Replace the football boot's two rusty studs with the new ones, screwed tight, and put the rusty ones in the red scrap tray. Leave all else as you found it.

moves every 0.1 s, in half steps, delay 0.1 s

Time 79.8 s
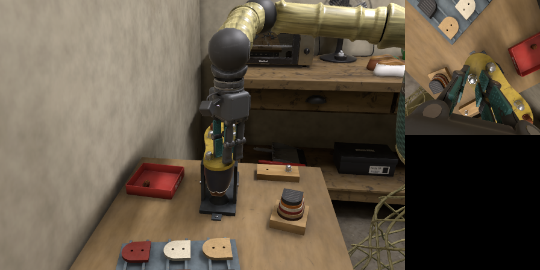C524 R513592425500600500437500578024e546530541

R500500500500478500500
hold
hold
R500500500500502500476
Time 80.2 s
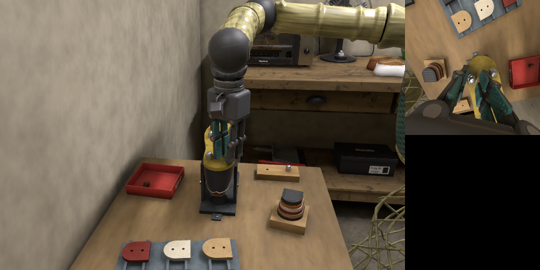C524 R513592425500600500425500567024e546530541

hold
hold
hold
hold
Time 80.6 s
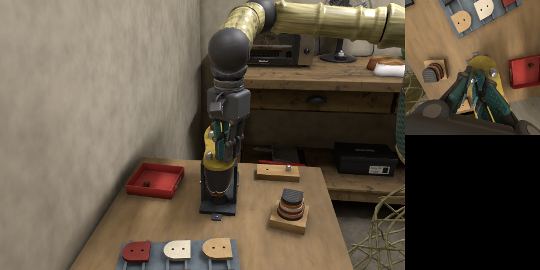C524 R513592425500600500426500567011e546530541

R500500500500516500500e498506496
R500500500500538500500
R500500500500564500500
R500500500500586500500
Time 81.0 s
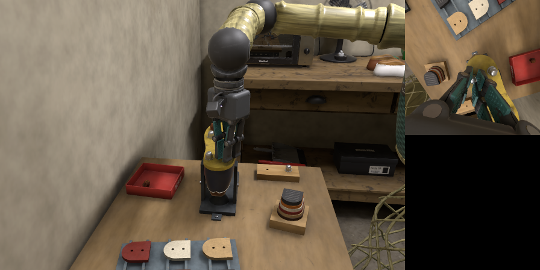C524 R513593425500600500447500585011e546530541

R500500500500598500500e500498500
R500500500500602500500
R500500500500602500500
R500500498500604500500
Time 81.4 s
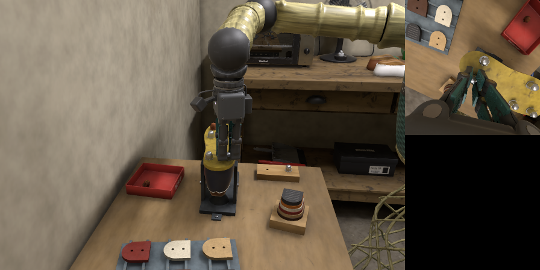C524 R513593425500600500518500598011e546528541

R500500498500602500500e500494498
R500500500500602500500
R500500500500602500500
R500500500500602500500
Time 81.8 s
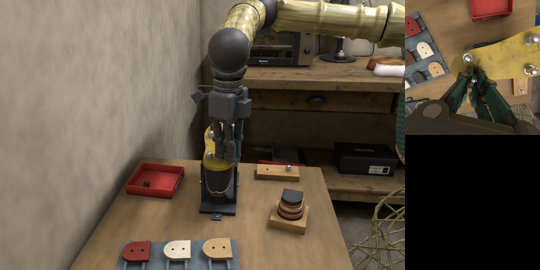C524 R513593425500600499581500559011e546526541

R500500500500602500500e500492498
R500500500502602500500
R500500500500604500500
R500500498500604500500e500490496
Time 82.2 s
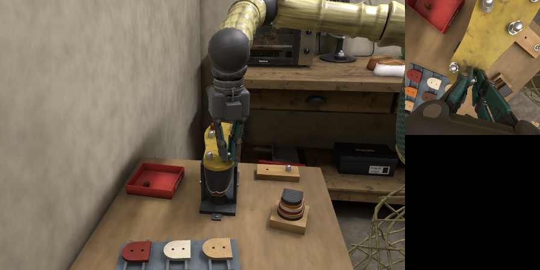C524 R513593425500600500600500496011e547523541

R500500498502600500500
R500500500500602500500
R500500500500602500500
R500500500502598500500e500488496
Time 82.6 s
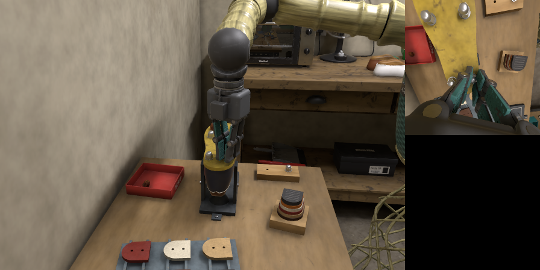C524 R513593425500600500562500422011e547520540

R500500500502588500500
R500500500500580500500
R500500500500570500500
R500500500502560500500
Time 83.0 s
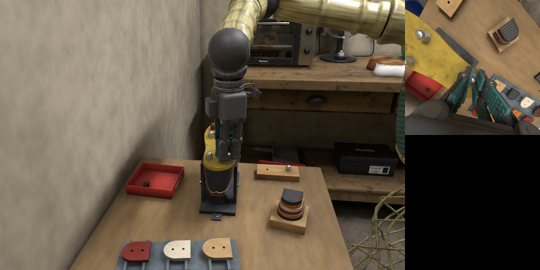C524 R513593425500600500507500400011e547518540

R500500500502552500500e500492496
R500500500500546500500
R500500500500540500500
R500500500500532500500
